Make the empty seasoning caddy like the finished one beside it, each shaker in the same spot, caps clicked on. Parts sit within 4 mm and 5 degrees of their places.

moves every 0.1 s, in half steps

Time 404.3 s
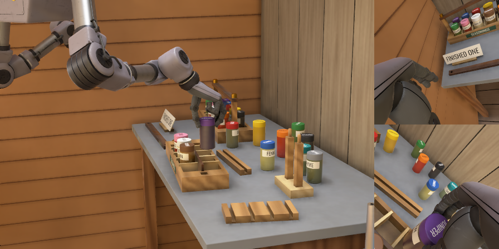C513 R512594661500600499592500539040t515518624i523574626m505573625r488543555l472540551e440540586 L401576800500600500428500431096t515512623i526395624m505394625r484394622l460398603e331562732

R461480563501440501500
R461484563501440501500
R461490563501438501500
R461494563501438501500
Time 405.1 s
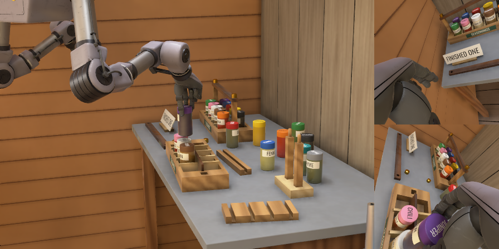C513 R495591687501600499528501596040t515518624i523574626m505573625r488543555l472540551e438552601 L400576800500600500428500431096t515512623i526395624m505394625r484394622l460398603e332562732

R459498564501438501500
R460498566501440501500
R460496566500440503500
R461496563499438501500
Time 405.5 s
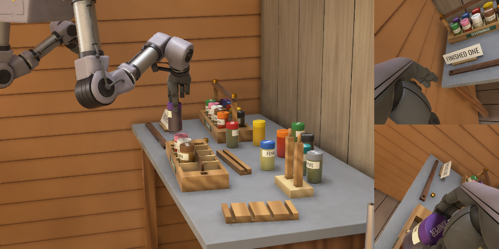C513 R487590700501600500484501599040t515518624i523574626m505573625r488543555l472540551e436561621 L401576800500600500428500431096t515512623i526395624m505394625r484394622l460398603e332562732

R462496561499440501500
R463496557500446503500
R474496545500460503500
R481498529501474501500
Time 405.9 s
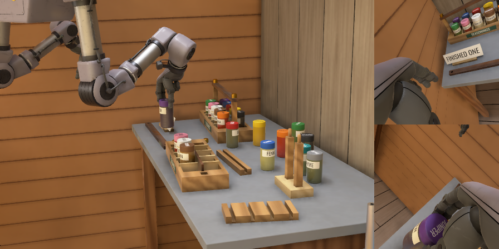C513 R480589710500600500452500587040t515518624i523574626m505573625r488543555l472540551e434565643 L400576800500600500428500431096t515512623i526395624m505394625r484394622l460398603e332562732

R491500514500486500500
hold
hold
R500498500
B501499501
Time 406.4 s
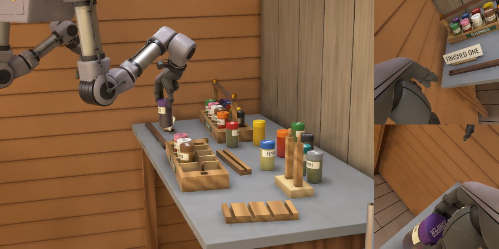C513 R479590711500600500448501585040t515518624i523574626m505573625r488543555l472540551e434565647 L401576800500600500428500431096t515512623i526395624m505394625r484394622l460398603e331562732

B506493505
B515482513
B524469523
B532460530
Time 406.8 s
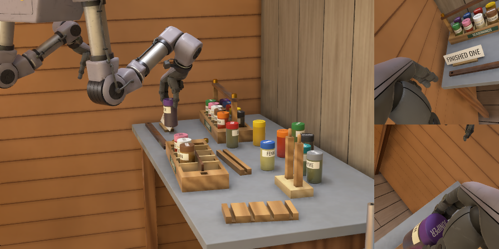C513 R486590714500600500445500584040t515518624i523574626m505573625r488543555l472540551e443565648 L404576800500600500430500428096t515512623i526395624m505394625r484394622l460398603e338562729

B534458531
B532461529
B525470523
R494502500 B516481515
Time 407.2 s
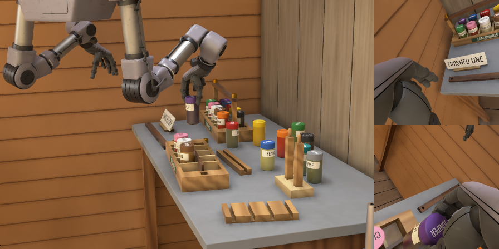C513 R505589720501600500438501579040t515518624i523574626m505573625r488543555l472540551e466565651 L416576799500600500436500423096t515512623i526395624m505394625r484394622l460398603e355562723

hold
hold
hold
hold
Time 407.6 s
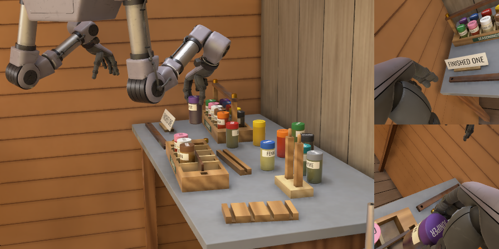C513 R506590721500600500438500578040t515518624i523574626m505573625r488543555l472540551e469565651 L416576799500600500437500422096t515512623i526395624m505394625r484394622l460398603e357562722

hold
hold
R500506500
R501512501
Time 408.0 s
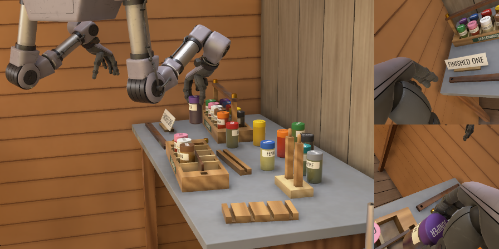C513 R506590721500600500438500578040t515518624i523574626m505573625r488543555l472540551e468565651 L416576799500600500437500422096t515512623i526395624m505394625r484394622l460398603e356562722

R501514501
R501510501
hold
hold
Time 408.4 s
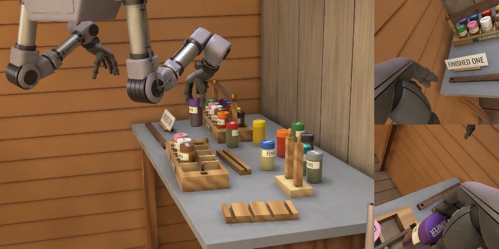C513 R506592721500600500438500578040t515518624i523574626m505573625r488543555l472540551e468565651 L416576799500600500437500422096t515512623i526395624m505394625r484394622l460398603e357562722

hold
R499520499503500500500
R499540499503498500500
R497556497
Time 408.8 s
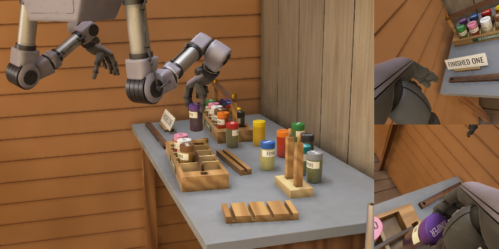C513 R506598721500600501437499578040t515518624i523574626m505573625r488543555l472540551e468565650 L416576799500600500437500422096t515512623i526395624m505394625r484394622l460398603e357562722

R500560500
R500564500t501523495
R500562500
R500558500
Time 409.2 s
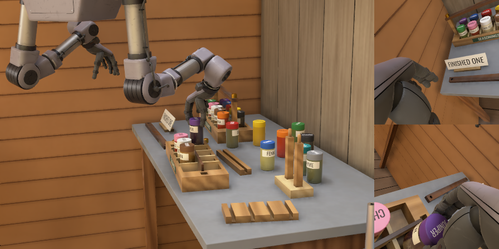C513 R506611721500600501437499578040t514518624i523574626m505573625r488543555l472540551e466565649 L416576799500600500437500422096t515512623i526395624m505394625r484394622l460398603e357562722

R500548500
R500536500
R500524500501500499500
R500516500
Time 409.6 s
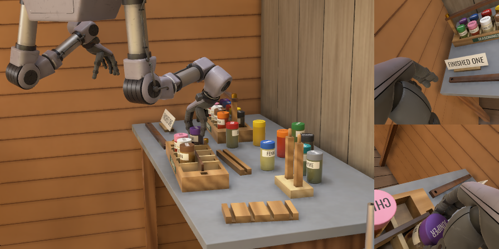C513 R506618721500600501437499578040t514518624i523574626m505573625r488543555l472540551e466565649 L416576799500600500437500422096t515512623i526395624m505394625r484394622l460398603e357562722

R500508500
R500504500
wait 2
Rt501512498i500494499m500494498
Rt501500500i500499500m500499500
Rt500499500i500501500m500501500
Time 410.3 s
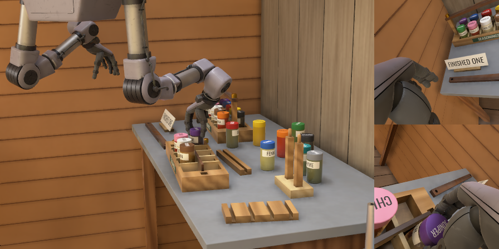C513 R506619721501600501437499578043t514516624i523575626m505574625r488543555l472540551e466565649 L416576799500600500437500422096t515512623i526395624m505394625r484394622l460398603e357562722

hold
Rt499500500i500501500m500501500
Rt500499500i500501500m500501500
Rt500496500i501505500m500505500r500500501
Rt501493500i501508500m500509500r500498505l500499504
Rt501493500i501508500m500509500r500499505l501497505
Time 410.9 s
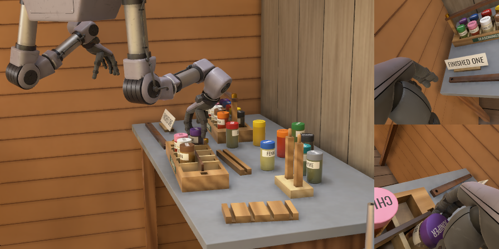C513 R506619721501600501437499578053t514512624i524581626m505580626r488542557l472540552e466565649 L416576799500600500437500422096t515512623i526395624m505394625r484394622l460398603e357562722

Rt501496500r500499505l501498506
Rr500499505l500499505
Rr500499505
R501480501
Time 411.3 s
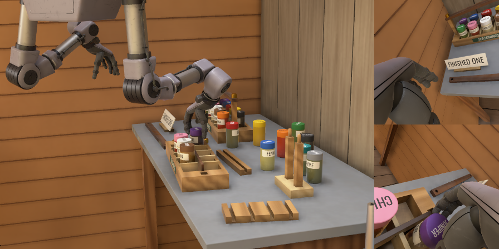C513 R506619721501600501437499578062t515508624i524585626m505585626r489541563l473537558e466565649 L416576799500600500437500422096t515512623i526395624m505394625r484394622l460398603e357562722

R501444501500502500500
R510426504500510500500
R522434512500522500500
R538460522499536501500
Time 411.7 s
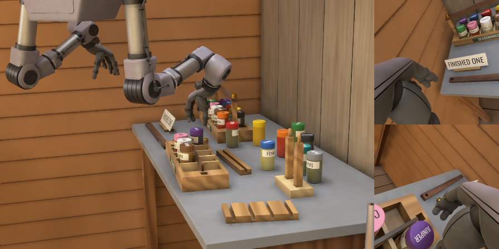C513 R507608722501600502441499581062t515508624i524585626m505586626r489541565l473538559e467565648 L416576799500600500437500422096t515512623i526395624m505394625r484394622l460398603e357562722

R553484532499550501500
R563502537500558500500
R563508537500560500500
R564510538500564500500
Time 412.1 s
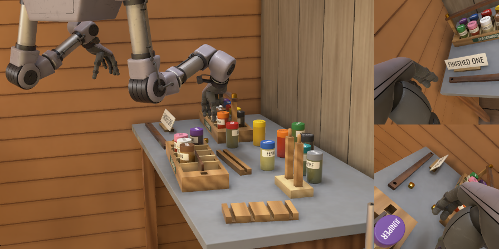C513 R520605729500600500480500598062t515508624i524585626m505586625r489541566l473538559e470565652 L416576799500600500437500422096t515512623i526395624m505394625r484394622l460398603e357562722

R564510538501562499500
R564510538501562499500
R564510538500562497500
R567510541499564499500
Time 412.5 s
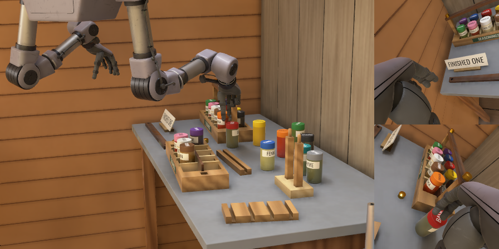C513 R534607737500600501525500597062t515508624i524585626m505586625r489541566l473538559e471564660 L416576799500600500437500422096t515512623i526395624m505394625r484394622l460398603e357562722

R566510540499564499500
R564508538500564497500
R564510538500564497500
R566510540500564497500
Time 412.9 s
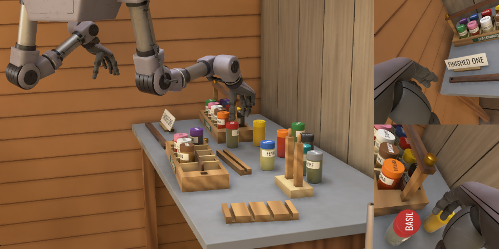C513 R548609745499600500566500575062t515508624i524585626m505586625r489541566l473538559e474561672 L416576799500600500437500422096t515512623i526395624m505394625r484394622l460398603e357562722

R566508540499562499500
R563508539499560499500
R561510538499560499500
R550510532499550499500
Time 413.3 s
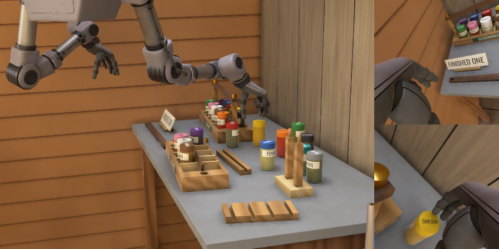C513 R562611753499600500592501540062t515508624i524585626m505586626r489541566l473538559e483554686 L416576799500600500437500422096t515512623i526395624m505394625r484394622l460398603e357562722

R535506522500534497500
R520504512500520497500
hold
hold
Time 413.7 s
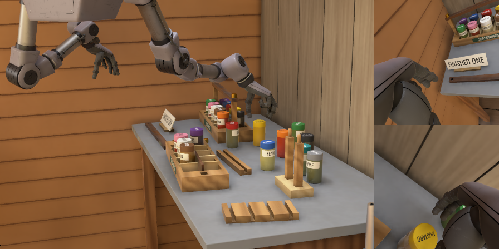C513 R567612756500600500597500523062t515508624i524585626m505586626r489541566l473538559e488550692 L416576799500600500437500422096t515512623i526395624m505394625r484394622l460398603e357562722

hold
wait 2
R499502499
hold
hold
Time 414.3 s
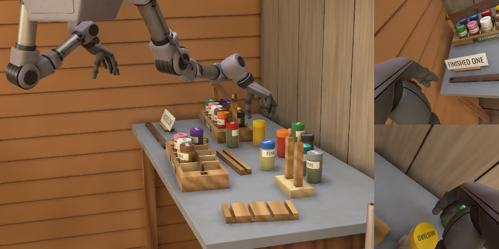C513 R566612756500600500597500524062t515508624i524585626m505586626r489541566l473538559e487550692 L416576799500600500437500422096t515512623i526395624m505394625r484394622l460398603e357562722

hold
R500516500t500502500i500499500m500498500
R500530500t500506500i500496500m500495500
R500538500m500495500
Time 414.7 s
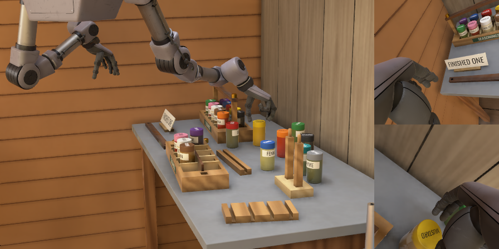C513 R566616756500600500597500524056t515512624i524583626m505582626r489541566l473538559e488549692 L416576799500600500437500422096t515512623i526395624m505394625r484394622l460398603e357562722

R501536501t500505500i500496500m500495500
R500530500t500504500i500495500m500495500
R500520500t500504500i500495500m500495500
Rt500504500i500495500m500494500
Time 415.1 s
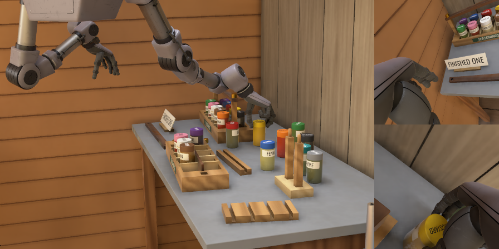C513 R566622756500600500597500524045t515516624i523577626m505576626r489541566l473538559e490548694 L416576799500600500437500422096t515512623i526395624m505394625r484394622l460398603e357562722

R500502500t500504500i499494500m500494500
R500500500t500499500i499494500m500499500
Rt501504499i500498499m500498499
Rt501514498i500495499m500494498r500500498l500500498
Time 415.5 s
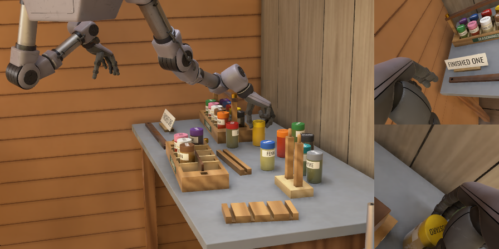C513 R566622756500600500597500524043t515516624i523574625m505574625r489541565l473538559e490548694 L416576799500600500437500422096t515512623i526395624m505394625r484394622l460398603e357562722

Rt502524496i499492498m500490497r500500497
Rt502524495i499489498m500489497r500500497l500500497
Rt502524495i499487498m500487497r500500497
R500496500m500487496r500500497l500500498
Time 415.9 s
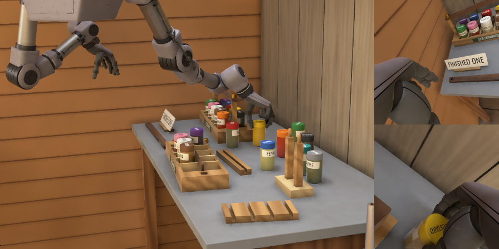C513 R566622756500600500597500524040t515518624i523574626m505573626r489541561l473538556e490548694 L416576799500600500437500422096t515512623i526395624m505394625r484394622l460398603e357562722

R500482500l500500498
R500462500r500501497l500500498
R501434501
R501412501499498501500i499488497m500488496r500501497l500501498
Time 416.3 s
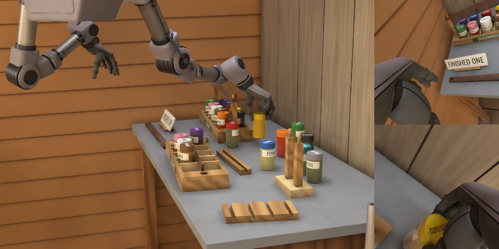C513 R567612756500600500597500524040t515518624i523574626m505573625r488542558l473538554e488550692 L416576799500600500437500422096t515512623i526395624m505394625r484394622l460398603e357562722

R501400501
R500404500
R500422500r500501499l500501499
R501450501
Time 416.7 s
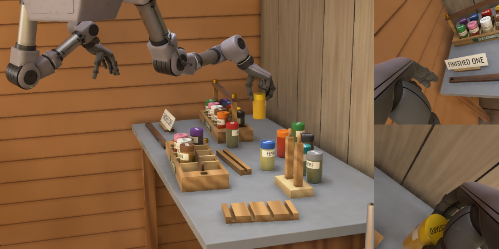C513 R566594756500600500597500524040t515518624i523574625m505573625r488542556l472539552e486550692 L416576799500600500437500422096t515512623i526395624m505394625r484394622l460398603e357562722

R501474501
hold
hold
hold
B498498495
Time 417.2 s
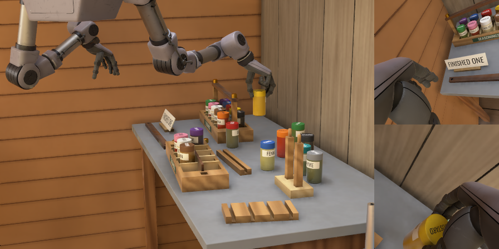C513 R567592756500600500597500524040t515518624i523574625m505573625r488543556l472539552e486550693 L416576799500600500437500422096t515512623i526395624m505394625r484394622l460398603e357562722

B494492481
B489485464
B485481455
B486482459
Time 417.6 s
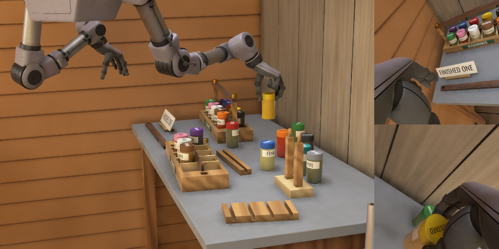C513 R575592736500600500599500516040t515518624i523574625m505573625r488543556l472539552e488550680 L429576792500600500431500428096t515512623i526395624m505394625r484394622l460398603e362562721

B492489476
hold
hold
hold
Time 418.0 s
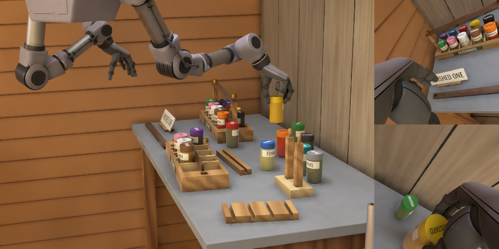C513 R578592727500600500599500512040t515518624i523574625m505573625r488543556l472539552e489550673 L434576788500600500428500431096t515512623i526395624m505394625r484394622l460398603e365562719

hold
hold
R500498500
hold
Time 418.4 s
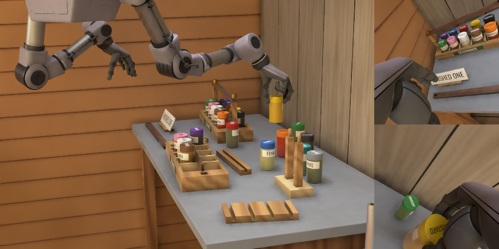C513 R578592727500600500599500512040t515518624i523574625m505573625r488543556l472539552e489550674 L434576788500600500428500431096t515512623i526395624m505394625r484394622l460398603e365562720

hold
hold
R482500484500480500500
R461500468500458500500
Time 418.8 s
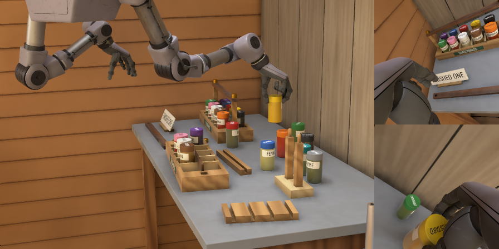C513 R575592725500600500598500521040t515518624i523574625m505573625r488543556l472539552e488551672 L434576788500600500428500431096t515512623i526395624m505394625r484394622l460398603e365562720

R449502455500446500500
R447500457500444500500
R446498455500442500500
R446498455501442501500
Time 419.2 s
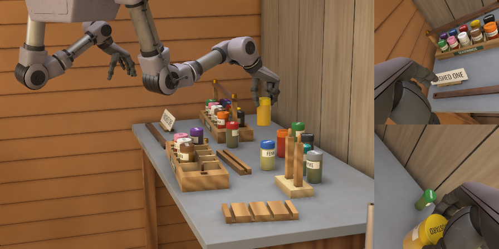C513 R565592716501600499584500554040t515518624i523574625m505573625r488543556l472539552e480559658 L434576788500600500428500431096t515512623i526395624m505394625r484394622l460398603e365562720

R446500455500440503500
R447500457500440503500
R446500455501442501500
R446500452501440501500
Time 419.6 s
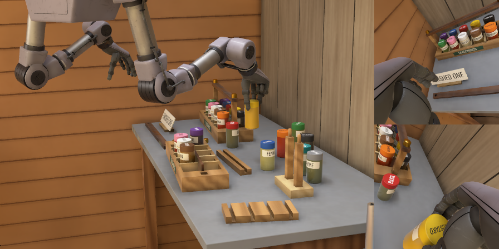C513 R552592706501600500549500587040t515518624i523574625m505573625r488543556l472539552e478563642 L434576788500600500428500431096t515512623i526395624m505394625r484394622l460398603e365562720

R447500454500442503500
R446500455500440503500
R444500454500440503500
R444500454500440503500
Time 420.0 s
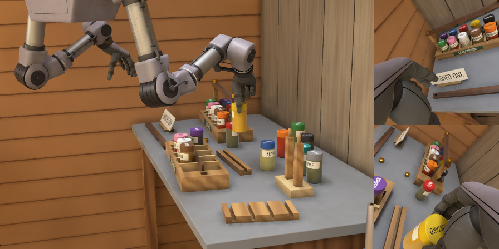C513 R540592696501600499508501600040t515518624i523574625m505573625r488543556l472539552e480563624 L434576788500600500428500431096t515512623i526395624m505394625r484394622l460398603e365562720

R446500455501442501500
R446500455501440501500
R447500454500442503500
R447500454500442503500
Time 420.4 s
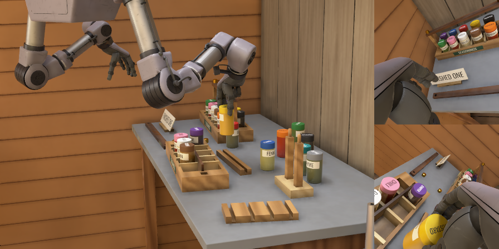C513 R529592687501600500466500594040t515518624i523574625m505573625r488543556l472539552e483559611 L434576788500600500428500431096t515512623i526395624m505394625r484394622l460398603e365562720

R444500454500440503500
R446500455500440503500t501524494i499489498m500489497l500501499
R449500455499442501500
R453500459499448501500
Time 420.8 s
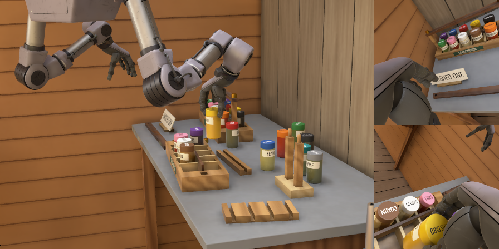C513 R518592677501600501431500572040t514518624i523574625m505573626r488543556l472540551e484556603 L434576788500600500428500431096t515512623i526395624m505394625r484394622l460398603e365562720

R464502468497460503500
R476500478499472501500
R489500491
R497500497499496501500
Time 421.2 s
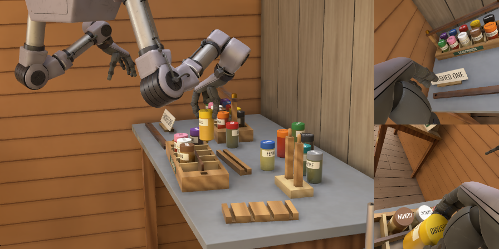C513 R513592674501600500420500559040t514518624i523574625m505573626r488543556l472540551e483556602 L434576788500600500428500431096t515512623i526395624m505394625r484394622l460398603e365562720

hold
hold
hold
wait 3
Rt503524494m500488496
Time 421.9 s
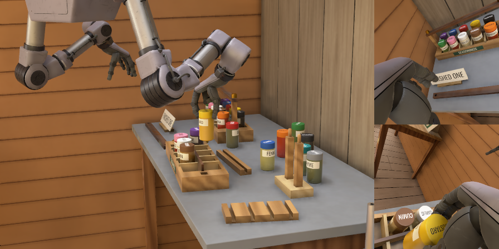C513 R513592674500600500419500559040t514518624i523574625m505573626r488543556l472540551e483556603 L434576788500600500428500431096t515512623i526395624m505394625r484394622l460398603e365562720

hold
hold
R500518500501504501500
R500538500
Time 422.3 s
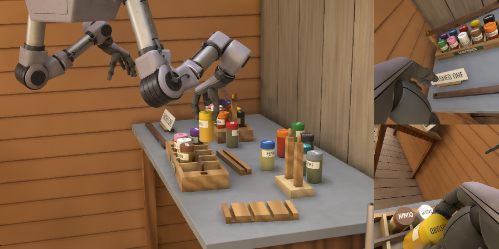C513 R513594674499600500420499560040t514518624i523574626m505573626r488543556l472540551e482557603 L434576788500600500428500431096t515512623i526395624m505394625r484394622l460398603e365562720

R499554499500504500500
R500562500
R500564500
R500564500
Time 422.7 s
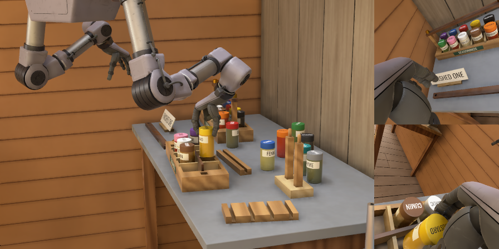C513 R513608674499600500421499561040t514518624i523574626m505573626r488543556l472540551e477559607 L434576788500600500428500431096t515512623i526395624m505394625r484394622l460398603e365562719

R500558500
R500548500
R500536500
R500526500
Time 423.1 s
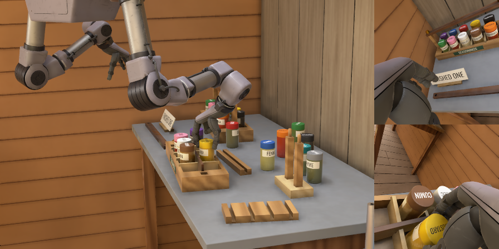C513 R513617674500600500421500561040t514518624i523574626m505573626r488543556l472540551e474561611 L434576788500600500428500431096t515512623i526395624m505394625r484394622l460398603e365562719

R500516500
R500508500
R501502501
hold
R500500500t504524494
